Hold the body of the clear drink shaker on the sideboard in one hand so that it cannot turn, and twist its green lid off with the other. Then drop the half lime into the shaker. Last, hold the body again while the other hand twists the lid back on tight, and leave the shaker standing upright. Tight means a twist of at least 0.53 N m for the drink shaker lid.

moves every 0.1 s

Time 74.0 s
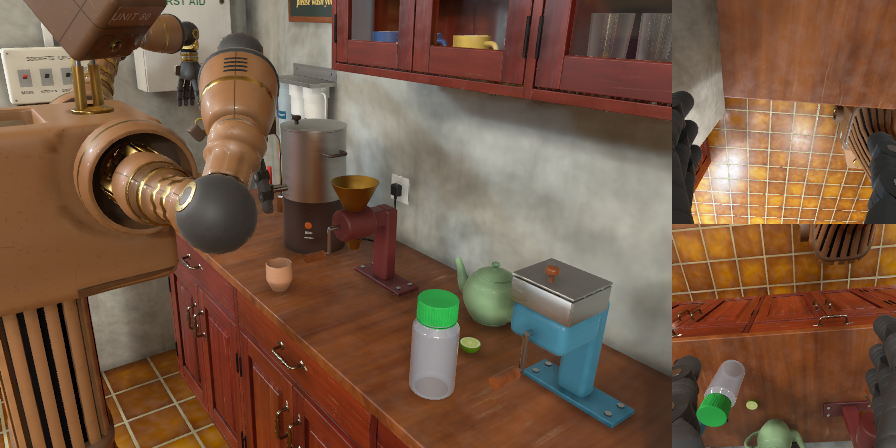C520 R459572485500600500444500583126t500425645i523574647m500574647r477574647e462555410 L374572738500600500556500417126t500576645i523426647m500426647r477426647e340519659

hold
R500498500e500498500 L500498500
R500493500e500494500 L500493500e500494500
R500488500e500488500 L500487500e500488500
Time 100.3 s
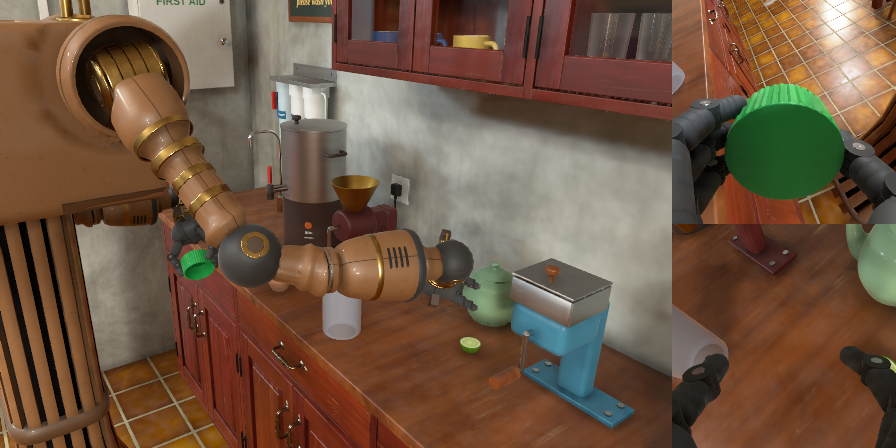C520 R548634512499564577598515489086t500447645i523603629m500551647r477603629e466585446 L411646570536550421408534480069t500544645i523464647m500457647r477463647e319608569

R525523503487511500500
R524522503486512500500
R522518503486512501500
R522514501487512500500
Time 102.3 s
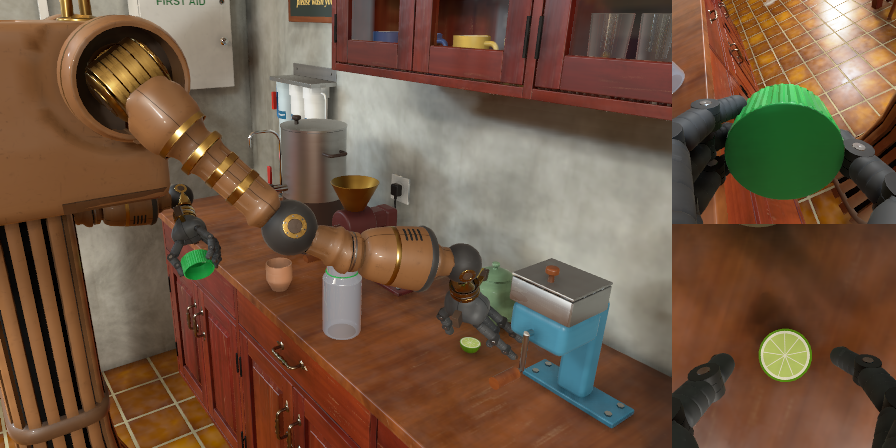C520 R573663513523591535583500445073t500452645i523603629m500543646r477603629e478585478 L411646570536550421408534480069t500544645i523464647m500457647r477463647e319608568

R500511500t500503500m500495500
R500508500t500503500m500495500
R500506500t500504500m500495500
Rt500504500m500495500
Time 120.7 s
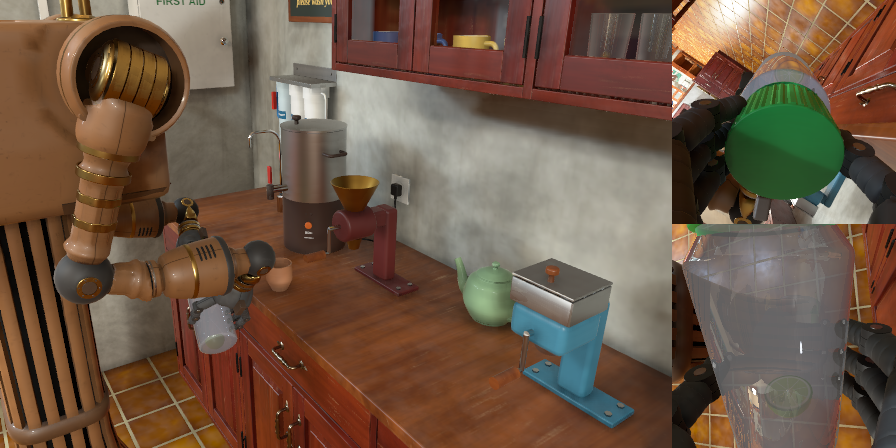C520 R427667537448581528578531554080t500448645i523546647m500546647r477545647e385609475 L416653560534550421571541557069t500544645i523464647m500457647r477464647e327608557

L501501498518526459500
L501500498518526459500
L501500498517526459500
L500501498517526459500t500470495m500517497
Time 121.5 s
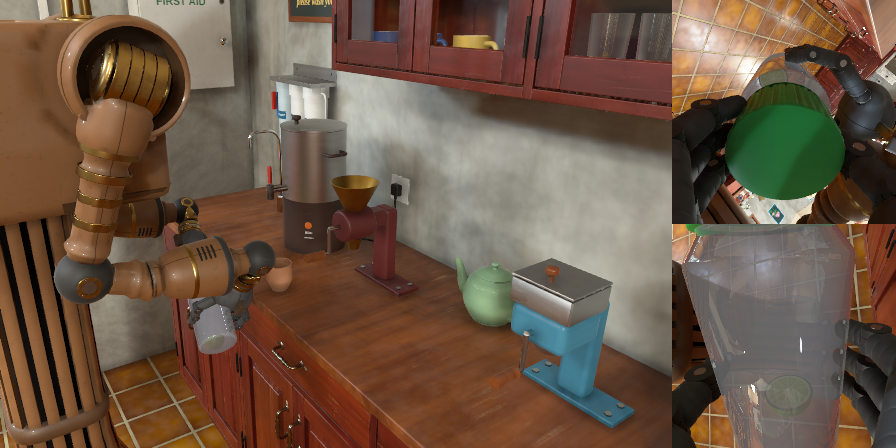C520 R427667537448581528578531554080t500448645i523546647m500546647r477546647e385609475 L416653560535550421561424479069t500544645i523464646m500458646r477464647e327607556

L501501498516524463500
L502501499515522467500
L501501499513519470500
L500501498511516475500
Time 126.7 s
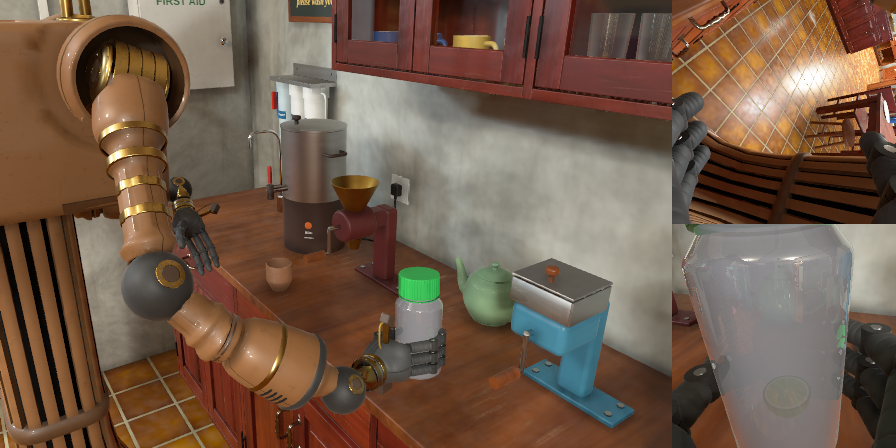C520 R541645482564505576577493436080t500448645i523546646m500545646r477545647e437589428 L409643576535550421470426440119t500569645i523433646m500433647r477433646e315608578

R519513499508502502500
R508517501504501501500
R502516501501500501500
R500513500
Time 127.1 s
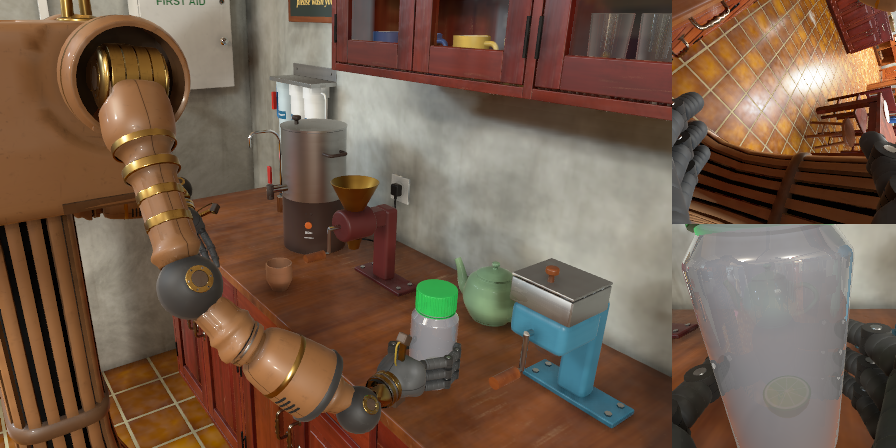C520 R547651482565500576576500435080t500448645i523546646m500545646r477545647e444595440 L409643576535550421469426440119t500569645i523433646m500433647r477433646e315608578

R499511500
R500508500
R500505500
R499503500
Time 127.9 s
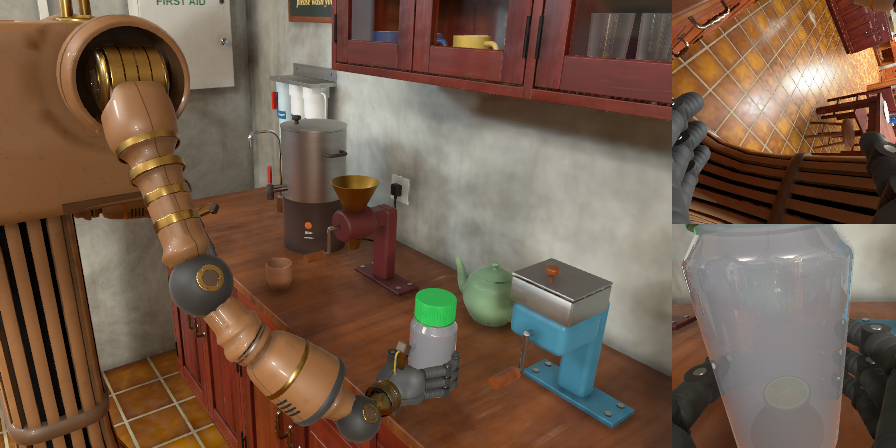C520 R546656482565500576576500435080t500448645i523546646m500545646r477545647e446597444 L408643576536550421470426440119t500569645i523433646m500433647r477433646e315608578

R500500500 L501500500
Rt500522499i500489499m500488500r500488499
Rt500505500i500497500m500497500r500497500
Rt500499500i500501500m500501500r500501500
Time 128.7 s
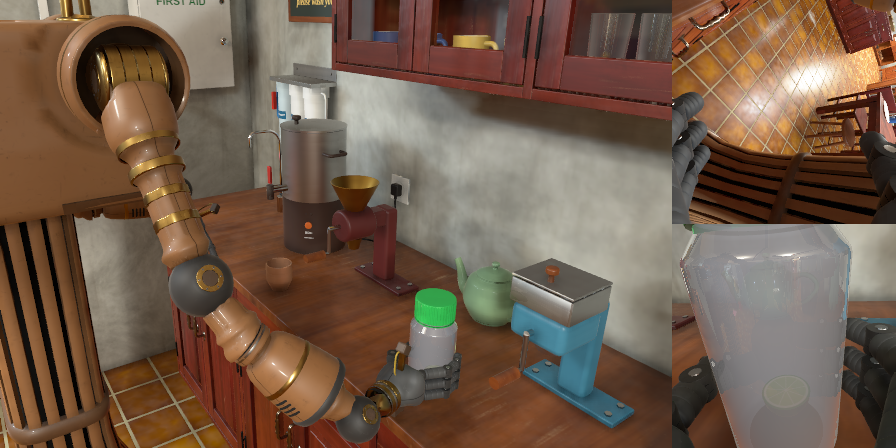C520 R546656482565500576576500435091t500443645i523551647m500551647r477551647e446597444 L409643576535550421469426440119t500569645i523433646m500433647r477433646e315608578

R496500496t500481499i500518500m500520500r500520500
R492499491t500482500i500516501m500517501r500520500
R486499484
R480499477t500496501i500508500m500506500r500506500
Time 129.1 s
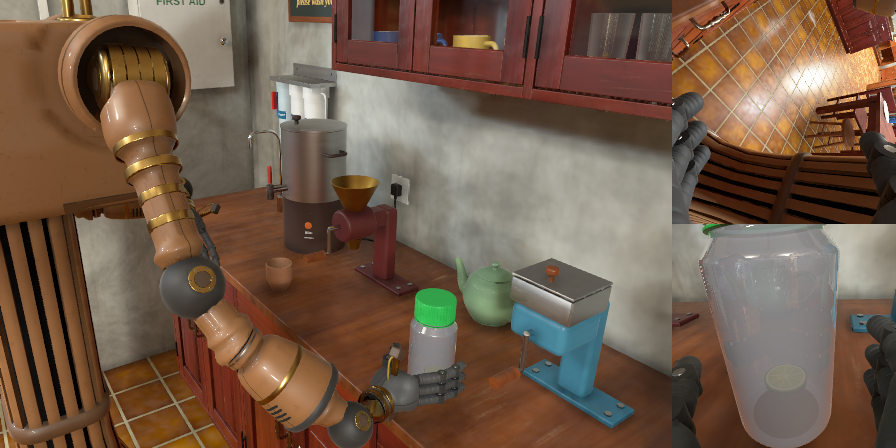C520 R542656476565501576576500435126t500424645i523570647m500571647r477573647e443596441 L409643576535550421469426440119t500569645i523433646m500433647r477433646e315608578

R472499468t500499500r500502500
R470499465
R473500470
R480500478
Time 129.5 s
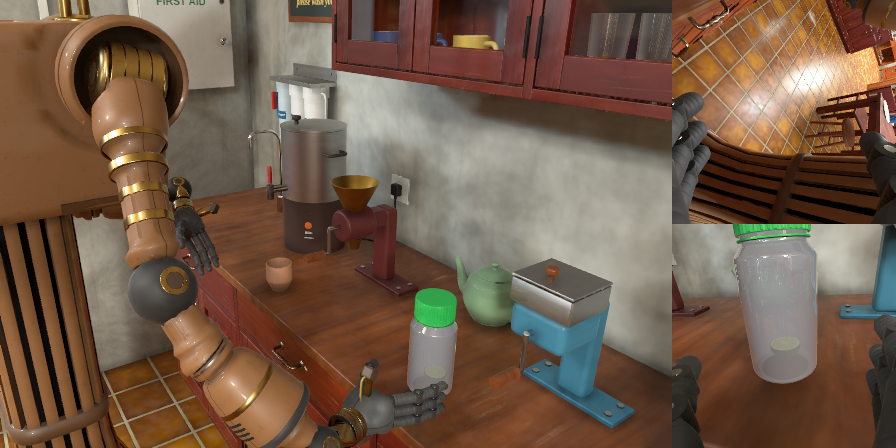C520 R529656462565501576576500435126t500425645i523574647m500574647r477574647e436592431 L409643576535550421469426440119t500569645i523433646m500433647r477433646e315608578

R488500486
R494499492
R497500496
R498500498
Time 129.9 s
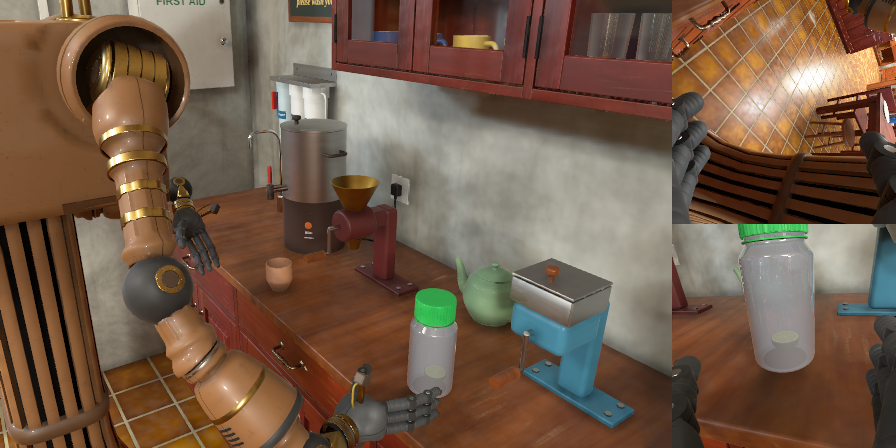C520 R527656459565500576576500435126t500425645i523574647m500574647r477574647e434591429 L409643576535550421469426440119t500569645i523433646m500433647r477433646e315608578

hold
hold
hold
hold
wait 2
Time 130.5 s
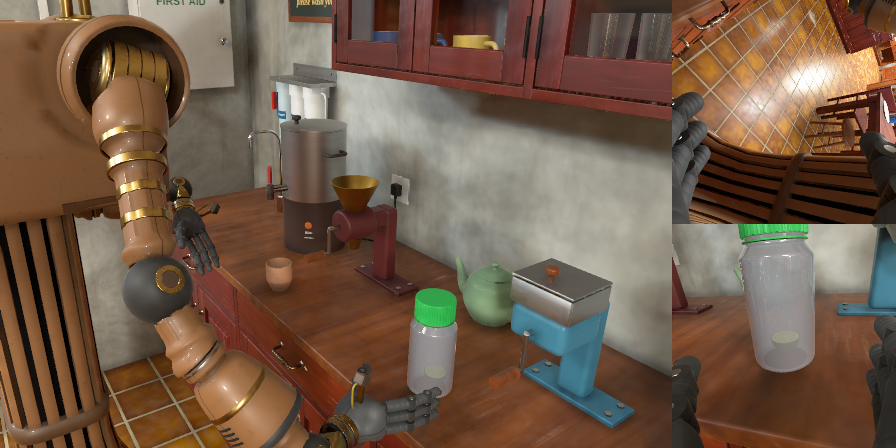C520 R527656459565500576576500435126t500425645i523574647m500574647r477574647e434591429 L409643576535550421469426440119t500569645i523433646m500433647r477433646e315608578

hold
hold
hold
L499499500
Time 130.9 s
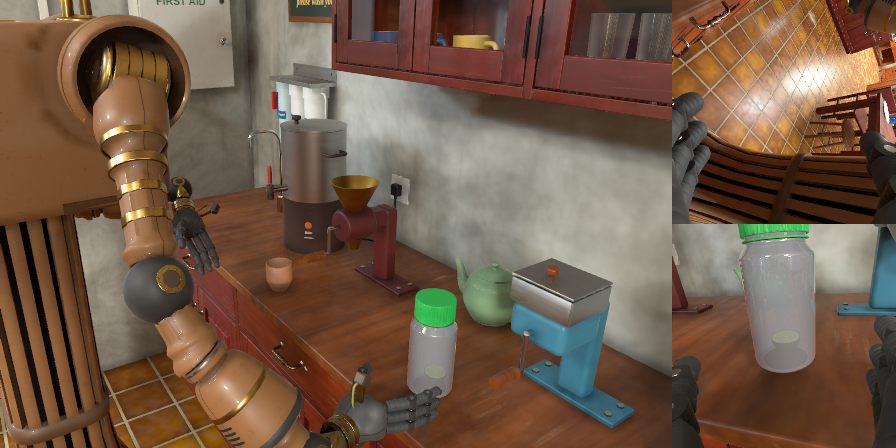C520 R527656460565500576576500435126t500425645i523574647m500574647r477574647e434591429 L409643576536550421470426440119t500569645i523433646m500433647r477433646e315608578

R499499499
hold
R501500500 L501500500
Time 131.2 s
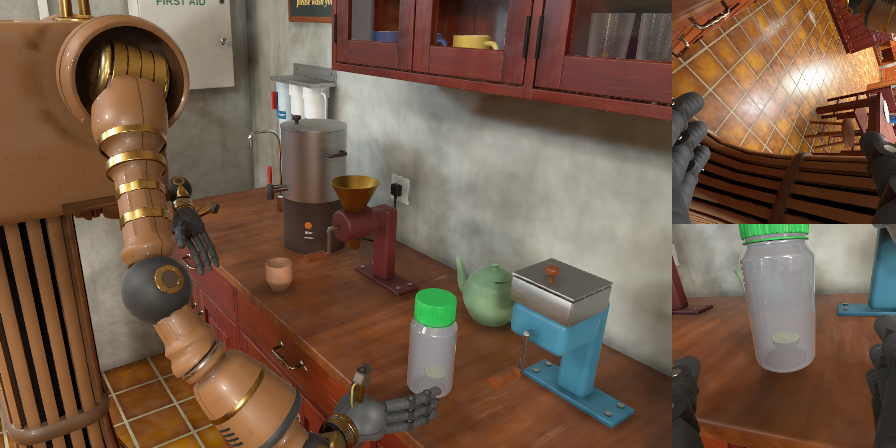C520 R527656459565500576576500435126t500425645i523574647m500574647r477574647e434591429 L409643576535550421469426440119t500569645i523433646m500433647r477433646e315608578

hold
hold
hold
hold
hold
hold
hold
hold
hold
hold
hold
hold
hold
hold
hold
R499500500 L499500500
R501500502
hold
hold
hold
hold
hold
hold
hold
hold
hold
hold
R499500499
hold
hold
hold
hold
hold
hold
hold
hold
hold
hold
hold
hold
L499499500
R500499500
R500500500 L501500500
hold
R500500499
hold
hold
R500499501
hold
hold
hold
hold
hold
hold
hold
hold
hold
hold
hold
hold
hold
hold
R499499500 L499499500
hold
R500500500
R501500501 L501500501
R501500502
hold
hold
hold
R499500498
hold
hold
hold
R500499500
hold
L500500500
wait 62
done
